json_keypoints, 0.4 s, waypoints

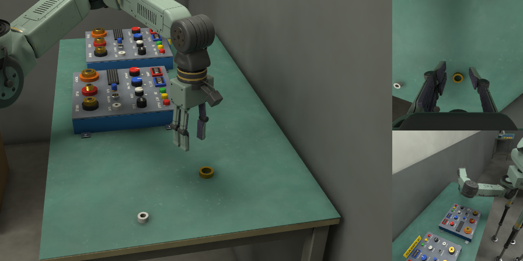R 608 -185 80, -1 0 -100, 98 19 -1, 48. Base. Camera 148 -992 664, 43 74 -52, 87 -50 1
{"arm": {"points": [608.5, -185.0, 199.6, 574.5, -191.5, 79.8, 641.1, -178.3, 79.4]}, "base": [0.0, 0.0, 0.000]}

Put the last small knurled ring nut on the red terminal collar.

{"arm": {"points": [623.4, -233.1, 170.4, 591.2, -243.8, 50.3, 656.1, -223.8, 50.4]}, "base": [-0.2, 0.0, 0.000]}
